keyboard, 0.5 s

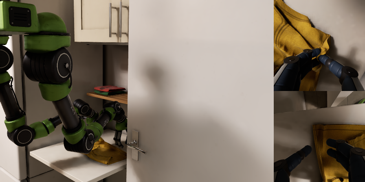R -64 556 1452, 6 100 6, -66 8 -74, 30, tips 0 -24 145, 12 23 147, -12 23 146. L -240 551 1571, 13 97 20, 52 -24 82, 0, tips 0 8 146, 12 -5 147, -12 -4 148. Camera 1492, 0 17 99, 100 -2 0

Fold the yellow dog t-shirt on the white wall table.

R> x1 L> a26 f20 s28 k1 j1
